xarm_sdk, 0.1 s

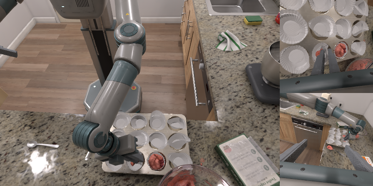R 617 -72 318, -11 89 -44, 99 14 4, 128. L 798 368 42, -7 41 -91, -15 90 42, 12. Camera 984 425 693, -60 -9 -80, -9 99 -5
right.set_servo_cartesian([616.5, -71.6, 318.3, 174.2, -63.8, 103.5])
right.set_gripper_position(850)
left.set_servo_cartesian([798.4, 367.9, 42.3, 155.1, -0.2, -170.5])
left.set_gripper_position(82)

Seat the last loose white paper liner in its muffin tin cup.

right.set_servo_cartesian([616.4, -71.4, 318.5, 174.1, -63.7, 103.6])
left.set_servo_cartesian([788.4, 365.6, 71.6, 160.7, 1.3, -169.9])
